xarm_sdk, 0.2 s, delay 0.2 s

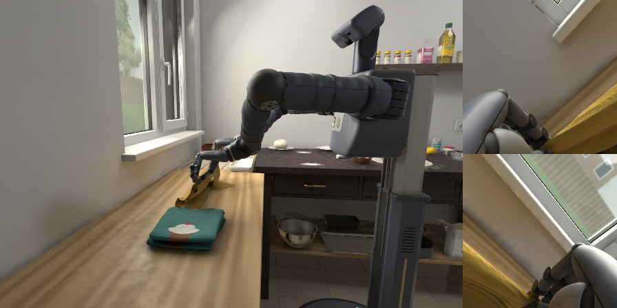R 621 -253 967, 48 -20 -86, 88 3 48, 0, tips 15 38 124, 21 52 126, 2 47 126, -12 47 121, -28 49 110. L 612 119 965, 47 21 -86, -87 -3 -49, 0, tips 15 -36 125, 21 -51 126, 6 -50 127, -12 -47 122, -27 -49 109. Base. Camera 377 980 1206, 13 -98 -17, -99 -13 0
right.set_servo_cartesian([621.3, -253.4, 966.8, 150.5, 10.8, 85.7])
right.set_gripper_position(0)
right.move_thumb(15.0, 38.3, 124.4)
right.move_index(21.0, 51.6, 125.9)
right.move_middle(2.1, 47.4, 125.8)
right.move_ring(-12.2, 47.0, 121.4)
right.move_little(-27.6, 48.8, 109.5)
left.set_servo_cartesian([612.3, 118.9, 964.9, -150.5, 9.9, -82.7])
left.set_gripper_position(0)
left.move_thumb(14.9, -35.6, 125.3)
left.move_index(21.1, -50.5, 125.7)
left.move_middle(6.2, -50.0, 127.1)
left.move_ring(-12.5, -47.4, 121.7)
left.move_little(-27.1, -48.9, 109.5)
base.move(0.0, 0.0, 0.0)

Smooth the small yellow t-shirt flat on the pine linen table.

right.set_servo_cartesian([609.3, -253.6, 957.0, 150.5, 10.9, 85.1])
right.move_thumb(20.2, 76.2, 103.3)
right.move_index(19.2, 29.4, 114.9)
right.move_middle(5.6, 36.2, 119.3)
right.move_ring(-12.2, 47.4, 121.5)
right.move_little(-28.0, 49.6, 109.5)
left.set_servo_cartesian([602.9, 119.2, 955.2, -150.5, 9.9, -83.1])
left.move_thumb(20.4, -76.9, 104.3)
left.move_index(18.6, -27.5, 114.5)
left.move_middle(4.8, -36.1, 119.4)
left.move_ring(-12.4, -47.9, 121.9)
left.move_little(-27.0, -48.8, 109.5)
